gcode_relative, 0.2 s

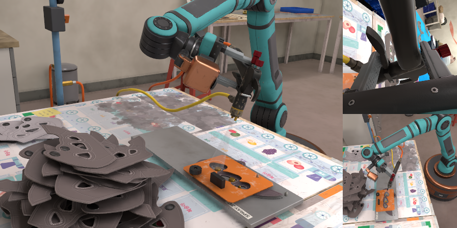R 783 143 249, -38 86 -33, -1 35 94, 60. Base. Camera 1594 471 464, -78 -51 -36, -56 83 4

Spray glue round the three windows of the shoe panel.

G91 G1 X2.9 Y-3.8 Z0.1 A0.0 B0.0 C0.0 S49.9
